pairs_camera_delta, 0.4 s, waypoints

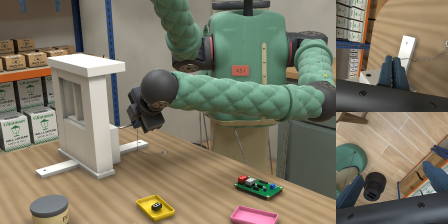R -449 -364 1417, 4 96 28, -100 4 2, 110. L -85 28 1091, -32 39 86, 41 88 -25, 4. Camera 421, -4 -96 -28

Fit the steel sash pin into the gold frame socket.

R: position x=+0 y=+1 z=+0 rotation rx=+0.0 ry=+0.0 rz=+0.0 | L: position x=-14 y=+2 z=-7 rotation rx=+0.1 ry=+0.5 rz=+0.1 grip=-3
